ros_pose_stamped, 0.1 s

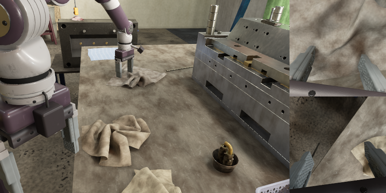R 413 16 936, 0 0 -100, 0 100 0, 94. L 52 718 780, -1 0 -100, -4 -100 0, 80. Camera 675 -126 1198, -45 76 -47, 85 52 4
right_pose: {position: {x: 0.4132, y: 0.0158, z: 0.9362}, orientation: {x: 0.000, y: -1.000, z: 0.001, w: 0.001}}
right_gripper: {position: 0.0940}
left_pose: {position: {x: 0.0525, y: 0.7177, z: 0.7803}, orientation: {x: -1.000, y: 0.019, z: 0.004, w: 0.002}}
left_gripper: {position: 0.0798}

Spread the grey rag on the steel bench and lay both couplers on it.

right_pose: {position: {x: 0.4130, y: 0.0160, z: 0.9362}, orientation: {x: 0.000, y: -1.000, z: 0.001, w: 0.001}}
left_pose: {position: {x: 0.0530, y: 0.7177, z: 0.7791}, orientation: {x: -1.000, y: 0.019, z: 0.004, w: 0.003}}
